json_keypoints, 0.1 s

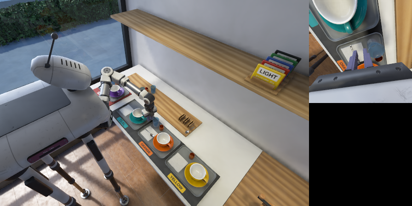R 577 -56 120, 0 0 -100, 99 -11 0, 17. Base. Camera 87 -672 1123, 46 52 -72, 76 -65 1
{"arm": {"points": [577.5, -56.0, 240.4, 558.9, -54.0, 120.4, 595.9, -58.1, 120.4]}, "base": [0.0, 0.0, 0.000]}

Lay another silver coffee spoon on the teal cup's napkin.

{"arm": {"points": [614.7, -16.3, 235.0, 596.3, -13.3, 115.0, 633.0, -19.2, 115.0]}}
